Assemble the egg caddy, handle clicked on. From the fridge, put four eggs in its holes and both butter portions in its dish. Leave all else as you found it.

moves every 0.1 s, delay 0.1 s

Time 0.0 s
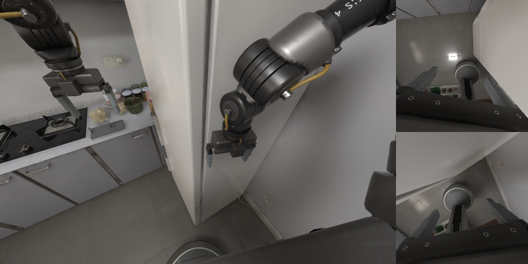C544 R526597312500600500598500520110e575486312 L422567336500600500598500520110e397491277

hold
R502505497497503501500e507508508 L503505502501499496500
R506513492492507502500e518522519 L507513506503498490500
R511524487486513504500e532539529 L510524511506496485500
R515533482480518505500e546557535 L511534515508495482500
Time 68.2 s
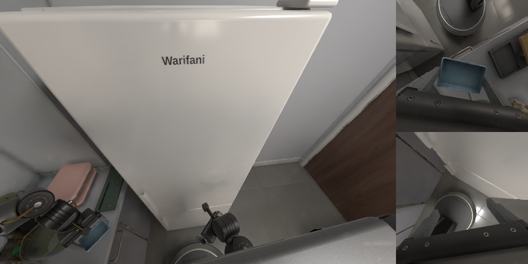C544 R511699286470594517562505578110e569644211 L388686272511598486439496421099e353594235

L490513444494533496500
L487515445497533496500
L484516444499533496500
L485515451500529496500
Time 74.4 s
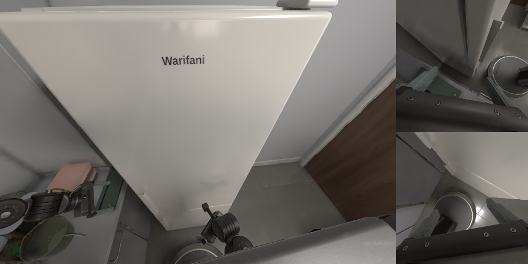C544 R511699286470594517562505578110e569644211 L399664309542580544544524414110e349587224

hold
hold
B496500499
B488500497
B477500495
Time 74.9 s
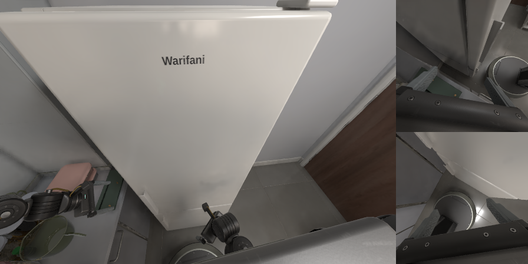C544 R511699286470594517562505578110e569644211 L399664309542580544544525414110e349587224

B466500493
B456500492
B448500490
B440501488
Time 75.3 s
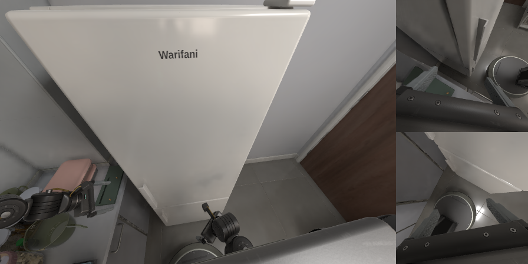C544 R511699286470594517562506578110e569644211 L399665309542580544544525414110e349587224

B435501486
B432501486
B429501487
B427501485
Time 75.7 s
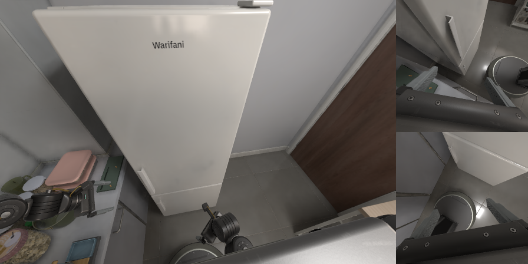C544 R511699286470594517562505578110e569644211 L399664309542580544544525414110e349587224

B428501486
B432501486
B436501487
B443501489
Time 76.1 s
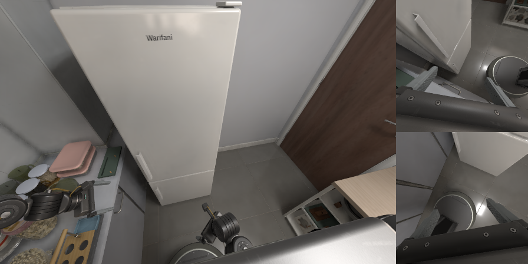C544 R511699286470594517562505578110e569644212 L399664309541580544544525414110e349588225

B451500491
B459500493
B469500494
B480500495
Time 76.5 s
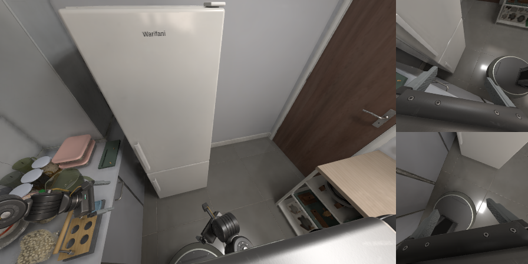C544 R511699287470594517562505578110e569644212 L399664309541579544544525414110e349588225

B490500497
B491500491
B480501477
L501500500 B465501460
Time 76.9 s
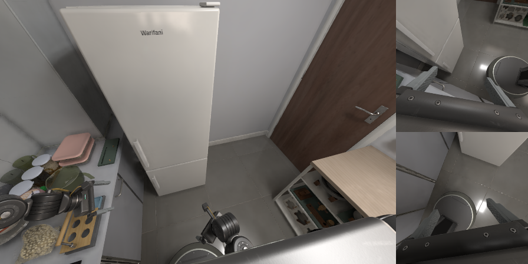C544 R511699286470594517562505578110e569644211 L399664309541580544544525414110e349587224

L503497496 B451502447
R503498494 L504496494 B442503439
B439504434
B443503439
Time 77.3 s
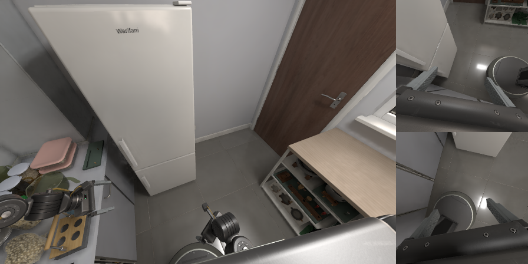C544 R511699286470594517562506578110e569644211 L399664309542580544544525414110e349588224

B451502449
B463502461
B478501476
L499500501
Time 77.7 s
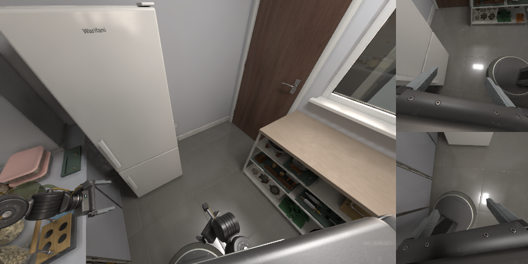C544 R511699287470594517562505578110e569644212 L400664310541579544544525414110e349588225

hold
hold
hold
hold
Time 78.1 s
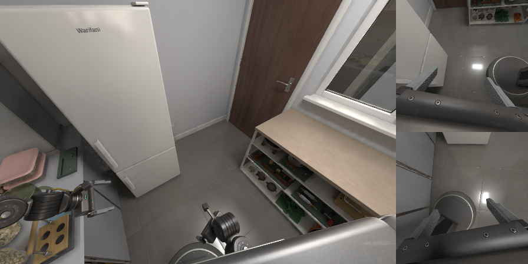C544 R512699286470594517562505578110e569643210 L399664309541580544544525414110e349587224

hold
L501500499
hold
R499500501
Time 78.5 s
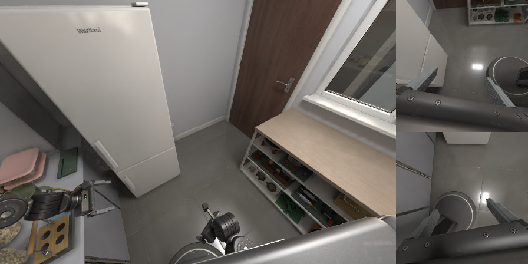C544 R511699287470594517562505578110e569644212 L399664309541580544544525414110e348588225

hold
L500499501501499500460
L498499509504495500460
R501500500 L495499519508490501460
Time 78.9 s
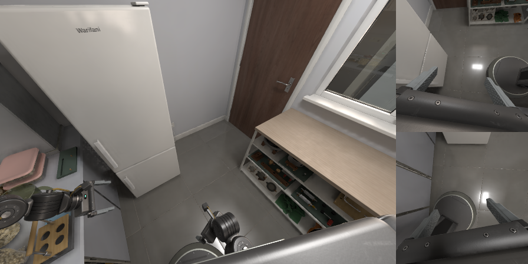C544 R511699286470594517562505578110e569644211 L399665309541579545545525414110e349588224

L491499533513484501460
L487497544517478501460
L483494550518474501468
L480491551517472502500
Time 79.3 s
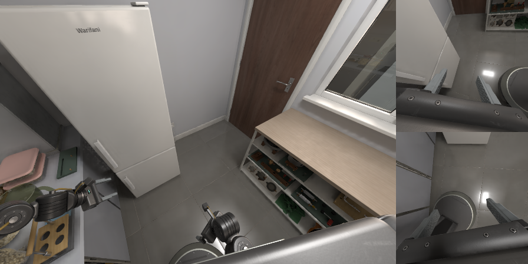C544 R512699286470594517562505578110e569644211 L396664321529571564560538430061e351593223

L478487551516471501500
L475485550514470500500
L471481550513469499500
L466480549512468499500e528534531
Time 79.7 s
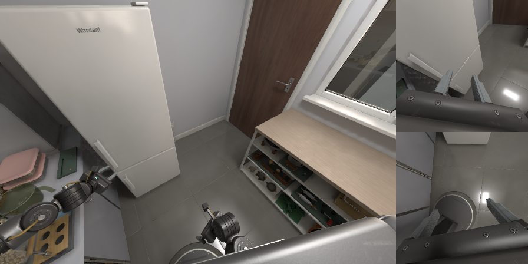C544 R511699286470594517562505578110e569644211 L387660341499555583580550467044e358607227

L463480546510468497500
L460481543508469494500
L457485540506470490500
L454490538504471487500
